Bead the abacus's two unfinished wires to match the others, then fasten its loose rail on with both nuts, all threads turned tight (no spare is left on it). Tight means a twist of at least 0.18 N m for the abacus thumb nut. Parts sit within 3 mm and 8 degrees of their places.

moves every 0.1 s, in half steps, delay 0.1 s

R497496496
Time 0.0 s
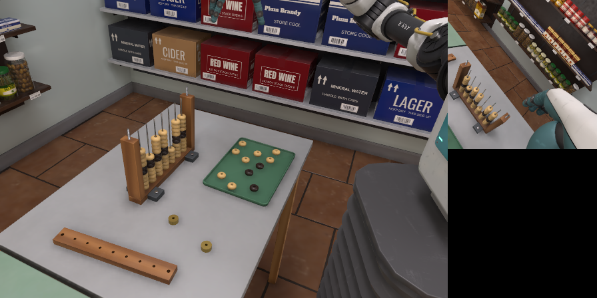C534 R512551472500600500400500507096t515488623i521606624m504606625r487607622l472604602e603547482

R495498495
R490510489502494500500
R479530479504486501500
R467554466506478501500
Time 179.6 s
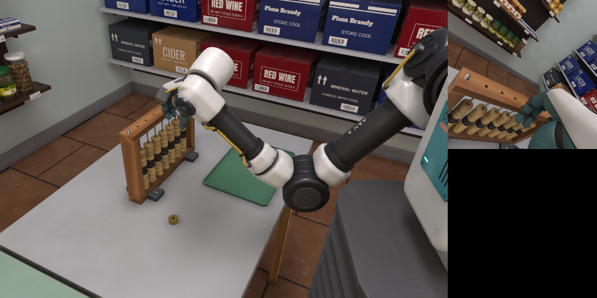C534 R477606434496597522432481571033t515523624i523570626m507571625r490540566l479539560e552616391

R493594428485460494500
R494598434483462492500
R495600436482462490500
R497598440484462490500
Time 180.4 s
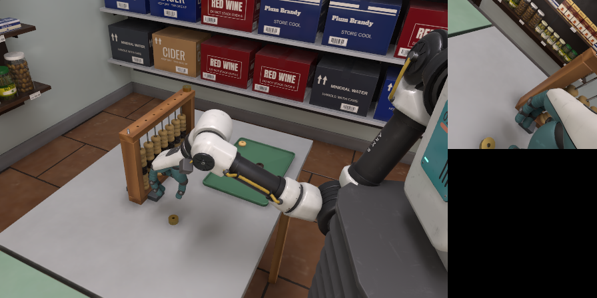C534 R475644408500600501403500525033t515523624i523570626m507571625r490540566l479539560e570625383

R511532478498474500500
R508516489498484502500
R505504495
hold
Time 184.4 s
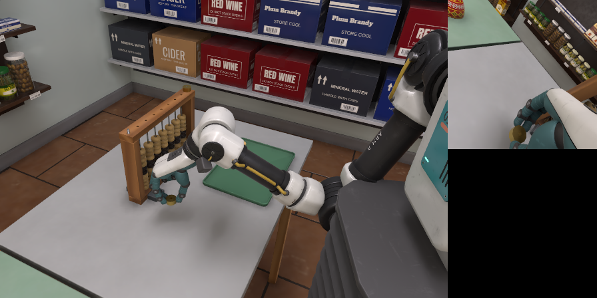C534 R476635405500600500400500499019t515529624i523563626m506563625r490543556l478541551e567623389

R489378508500468500500t501515496m500493498
R487376506500466500500
R485380506500466500500m500492497
R476382514500464500500
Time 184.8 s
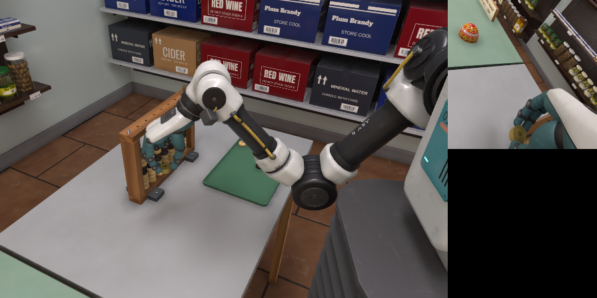C534 R473612407500600501403500477019t515529624i523563626m506563626r490543556l478541551e553616400

R463390524498462500500
R441410537498462500500
R424434548498462500500
R413462551500464500500
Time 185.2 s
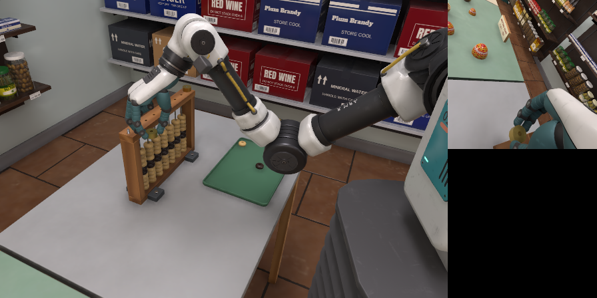C534 R462595414500600500412500453019t515529624i523563626m506563626r490543556l478541551e538600413

R415482551500468500500
R437504538500478502500
R461516524500488502500
R485516508
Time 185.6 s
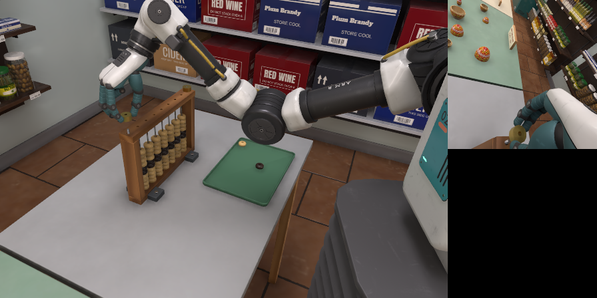C534 R449594422501600500421500439019t515529624i523563626m506563626r490543556l478541551e529587416

hold
hold
hold
hold
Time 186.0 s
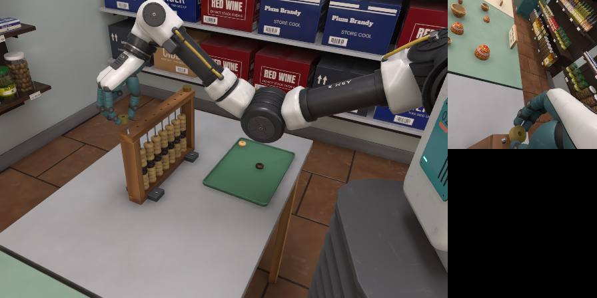C534 R449595423500600500421500439019t515529624i523563626m506563626r490543556l478541551e529587415

R506508497
R512518496
R514526496
R510522497500498502500
R506518497
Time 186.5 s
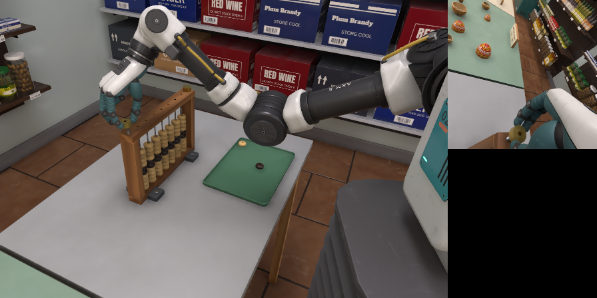C534 R450599422500600500421500439019t515529624i523563626m506563626r490543556l478541551e531590416

R504514497
R504512497
hold
R502510500
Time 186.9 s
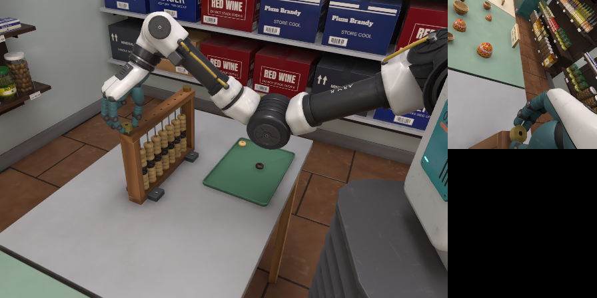C534 R450601422499600500421499438018t514530624i523563626m506563626r490543556l478541551e532591416

hold
hold
R504502499
R502494500
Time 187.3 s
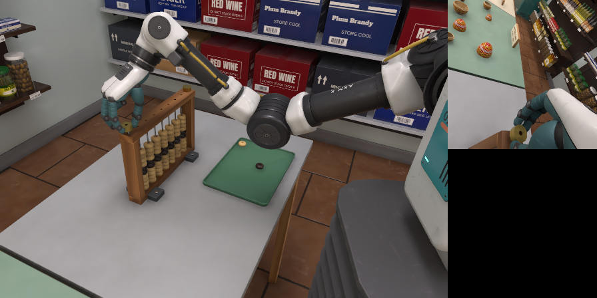C534 R450601422499600500421499438018t514530624i523563626m506563626r490543556l478541551e532591416

R500486500
R500478498
R497472496
R495472497
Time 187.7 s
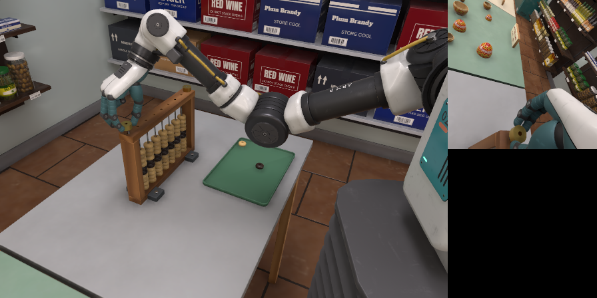C534 R450599423500600500421500438019t514529624i523563626m506563626r490543556l478541551e531590416

R495480497t503515496i499492498
hold
R502496498
hold
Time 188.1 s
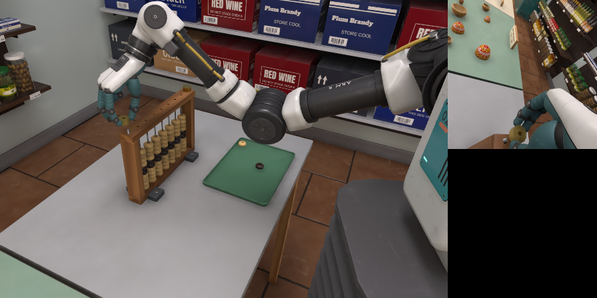C534 R449596422500600500421500438019t515529624i524563626m506563626r490543556l478541551e530588416

Rt501513497i499494498m500494498
Rt500511497i499495498m500495498
hold
R504496497
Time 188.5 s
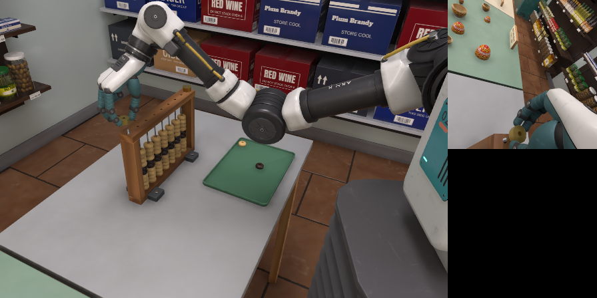C534 R449596423500600500421500438019t515529625i524563626m506563626r490543556l478541551e530588416

Rt501511497
hold
hold
R508502497
R512508496
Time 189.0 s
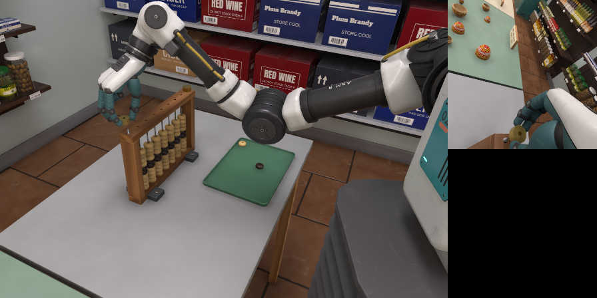C534 R449596423500600500421500438019t515529624i524563625m506563626r490543556l478541551e530588416

R512514496
R508514497500502500500
hold
R504500497
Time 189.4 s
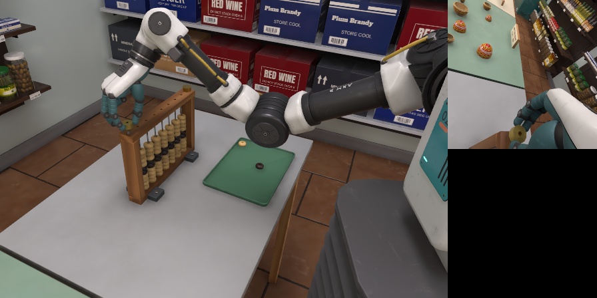C534 R451599422500600500421500439019t515529624i524563625m506563626r490543556l478541551e532590416

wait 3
R502500500
R502504500
R502506500
R502506498
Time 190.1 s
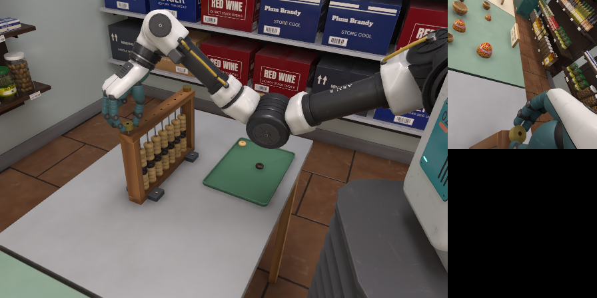C534 R451600423500600500421500439019t515529624i524563625m506563626r490543556l478541551e532591416

R502508498502500498500
R502508498
hold
R504498497
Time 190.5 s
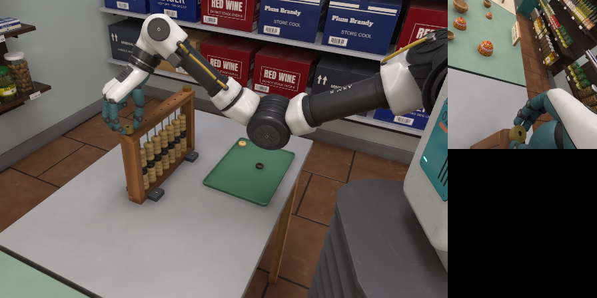C534 R450602423501600500421501439019t515529624i524563625m506563626r490543556l478541551e533592416

hold
hold
R504498497500516500500t501513496i499493498m500493497
R504498497500536500500
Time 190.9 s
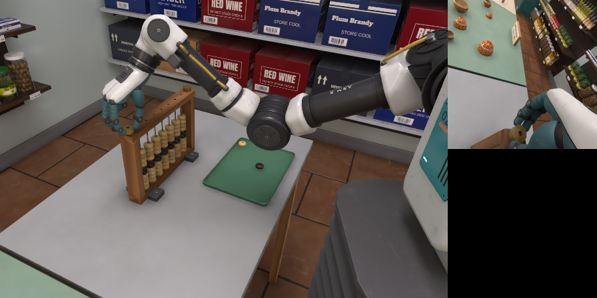C534 R451602423501600500419501441019t515529624i524563625m506563625r490543556l478541551e533592416

R504498497500566500500t501514496
R504498497502590500500t502515496i498493498m500492497
R501498496502606500500
R501498496502610500500t503514496
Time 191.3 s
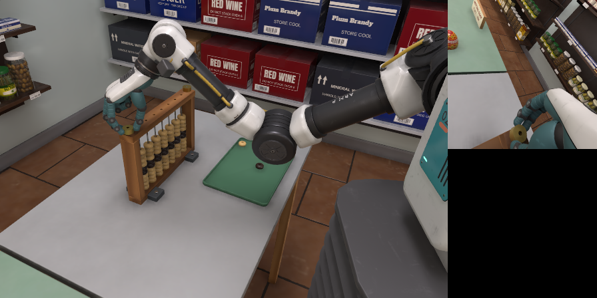C534 R451602422500600500402500481018t514530624i524563625m507564625r490543556l478541551e535598411

R501496496502612500500
R501498496502610500500
R501496496502610500500
R501496496502610498500
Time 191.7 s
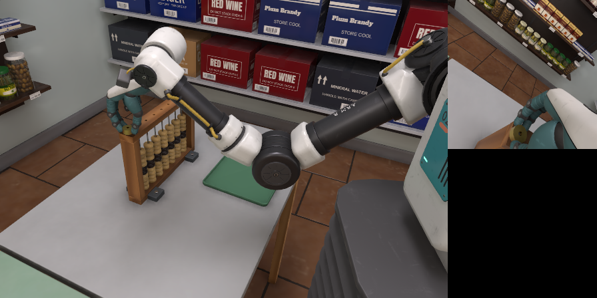C534 R451603422500600499415500552018t514530624i523563625m507564625r490543556l478541551e533601394

R501496496502610498500
R501496496502608498500t502511497i499494499m499494498
R501496496502586500500t501504499i500498499m500498499
R501494496502556500500t500499500i500501500m500501500
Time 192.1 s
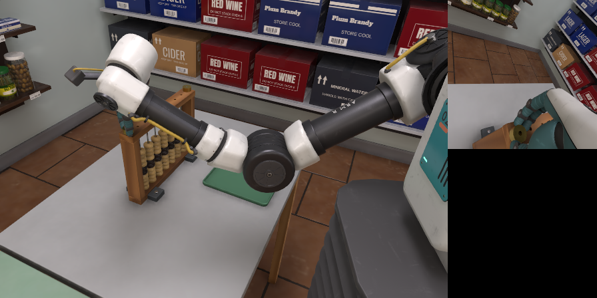C534 R450602422500600500475500597019t514530624i523564626m507564625r490543556l478541551e526592383

R501494496500516500500t500497500i500503500m501503500
R504494497500476500500t500497500i500503500m500503500
R504496497500430498500
R504498499500398498500
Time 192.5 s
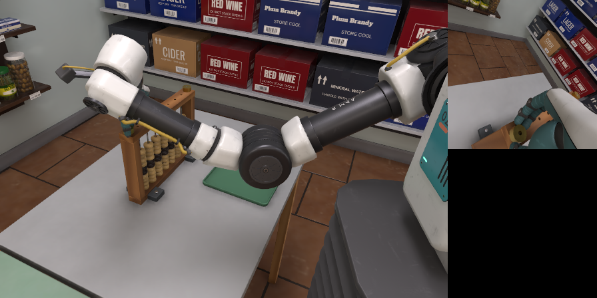C534 R450602422500600500474500597025t514527624i523567625m507568626r490543556l478541551e525591382

R502496500500380500500r500499501l500499501
R502496502498376502500r500499502
R502496500498374502500r500499504l500499502
R502496500500374500500t501500500r500499503l501499505
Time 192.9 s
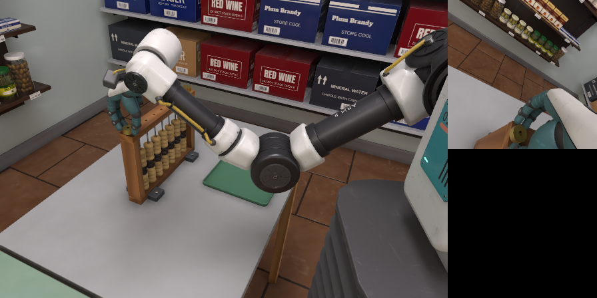C534 R451602422501600500409501541026t514526624i524567625m507568626r490542558l478540552e533601394

R502496500500374500500r500499506
R502496500498374500500l500500502
R502494500496374501500i500501500r500499504l500500502
R502494500496380501500t500505500i500495500m499494500r500500503l500499503
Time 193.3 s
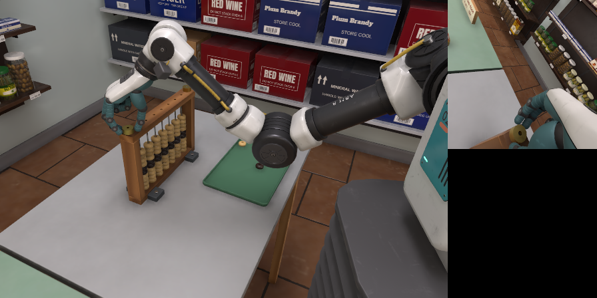C534 R451603423501600501405501469026t515526624i524567625m507568626r490541563l478540556e535599409

R502496498498406500500l501499503
R502496498498438500500i500495500m500494500
R504498497500484500500t500502499i500498499m500499499
R504498499500524500500t500508498i499497499m500497498r500500499l500501499
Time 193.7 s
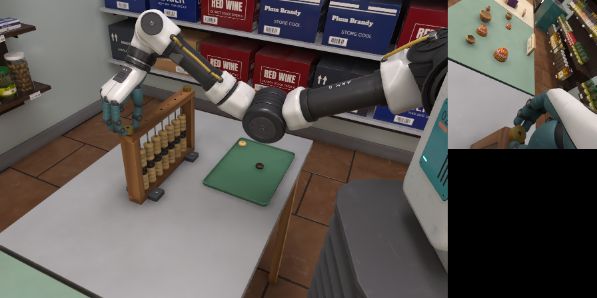C534 R450602423500600500436501423020t515528625i524564626m506563626r490541566l479539559e530588416

R504498497500570500500t501513496i499494498m500495497r500500497l500500497
R504498497500602500500t501514496i499493498m500493497l501500497
R503496495500620500500t502513496r500500497l501501497
R501496496502624500500i499493498r500500497l501501498
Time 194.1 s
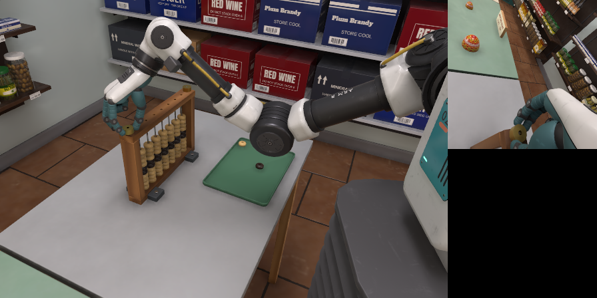C534 R451603423501600500404501472018t514531624i524564625m506564625r490541563l479539556e535598411

R501496496502626500500l500500498
R501496494502626500500r500500497l500500498
R501496496502626500500
R501496496502626500500t503513497r500501497l500501498
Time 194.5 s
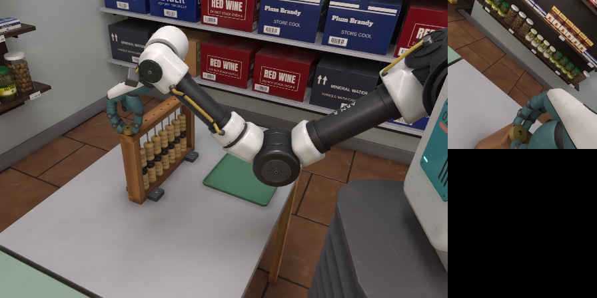C534 R451603422500600499414501551018t514530624i524563625m506564625r491541559l479540554e533601392

R499496496502626498500
R499496494504620497500
R499494496504594497500r499501498l500501499
R501496496502566500500
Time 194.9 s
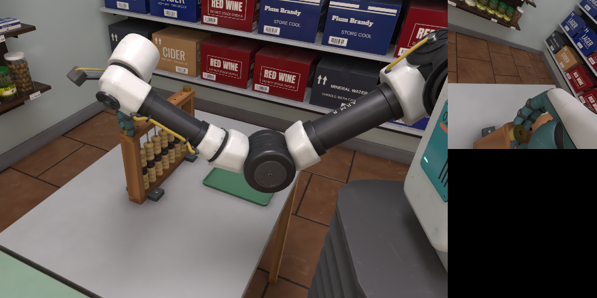C534 R451603422500600500468500595018t514531624i524563625m506564625r491541557l479541552e528595384

R501496496500534500500
hold
hold
Rt504513496i498493498r500501499
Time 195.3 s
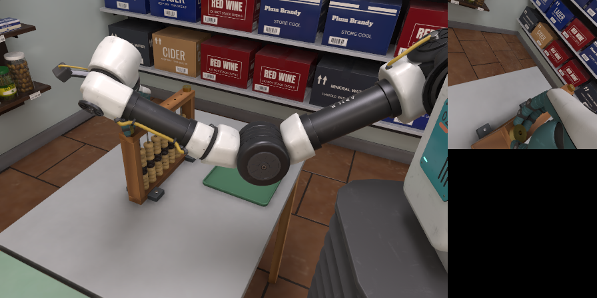C534 R450603422500600500490500599018t514531624i524563625m506564625r490542556l478541551e524589382

hold
Rt502506498i499496499m500496499
Rt499500500i501500500m500499500r500499500
Rt499498500i501502500m500502500
Rt500497500i500503500m500503500
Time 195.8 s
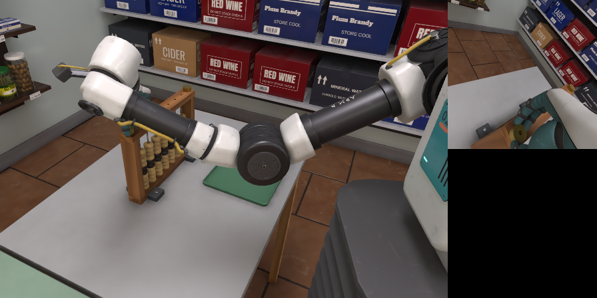C534 R450603422500600500489500599020t514530624i524565626m506565626r490542556l478542551e524589382

Rt500497500
hold
Rm500501499
hold
R502496500500492500500
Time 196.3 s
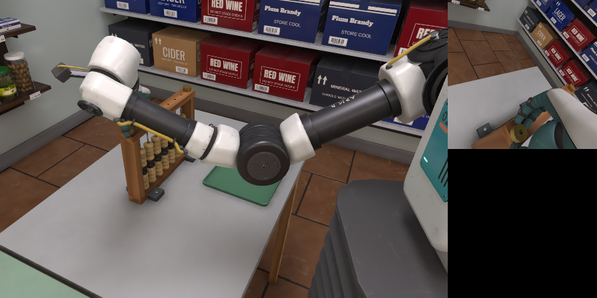C534 R450603422500600500489500599026t514527624i524567626m506568625r490542556l478542551e524589382

R502496500500476500500
R504496499500446500500t501500500r500500503l500499503
R504496497500412500500r500499504
R506498499500386500500m500500501r500499507l501497504
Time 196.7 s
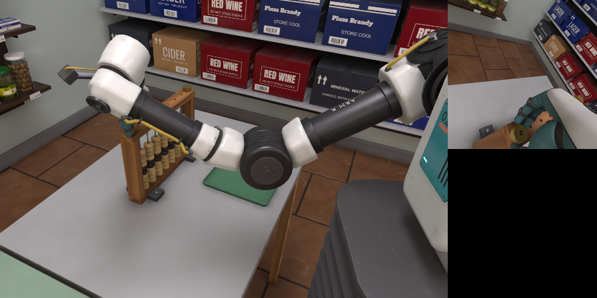C534 R450603422500600500467500594026t514527624i524567626m506568625r490542558l478541553e526592383

R504496499500378500500l501499504
R504496499500374500500t500499500r500500504l501499504
R502496500500374500500r500500502
R502496500498374500500r500500502l500500502
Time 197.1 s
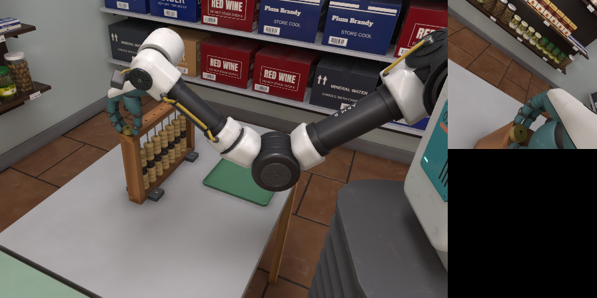C534 R451603422501600500409501541026t514526624i524567626m506568626r490541564l479539558e533601392

R502496500498374500500
R502496500498374500500
R502496500498374500500
R502494500496390501500t501504501i500494500m500494500
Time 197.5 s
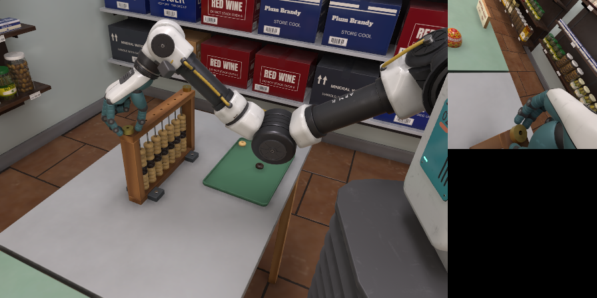C534 R451603423501600502413501450027t514526624i524567626m506568626r490541566l479539559e534595414

R502496498496420501500
Rt501505500i500494500m500494500
R504498497500504500500t500502499i499498499m500498499
R506498499500546500500t500508497i499496498m500497498
